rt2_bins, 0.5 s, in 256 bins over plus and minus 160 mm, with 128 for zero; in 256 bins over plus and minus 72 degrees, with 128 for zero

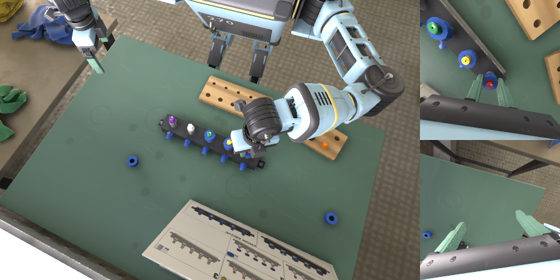R 421 -335 991, 0 0 -100, -93 -37 0, 110. L 556 175 922, 0 0 -100, -51 86 0, 31. Base. Camera 819 156 1628, -34 -13 -93, -32 95 -1

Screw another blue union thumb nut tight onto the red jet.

0 128 128 128 128 128 128 0 128 128 128 128 128 23 205 128 128 128
